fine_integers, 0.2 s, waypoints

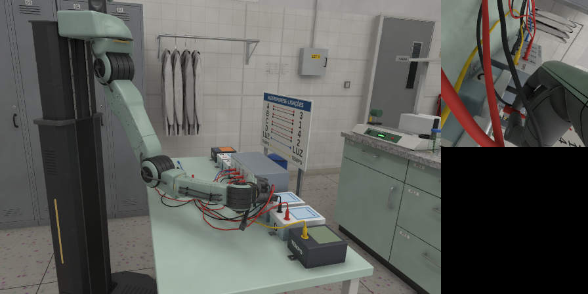R 684 -8 97, 76 59 -29, -60 80 4, 0, tips 22 45 128, 25 68 131, 8 54 76, -14 52 67. Base. Camera 680 -1023 528, -18 95 -25, 98 20 3
68426,-770,9678,-5781,18020,4815,0,2188,4480,12834,2456,6805,13082,791,5373,7582,-1355,5224,6695,0,0,0

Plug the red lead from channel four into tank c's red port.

68462,-779,9450,-5785,18031,4808,0,2388,5880,12134,2756,5405,12282,789,5370,7592,-1353,5228,6687,5,-3,0
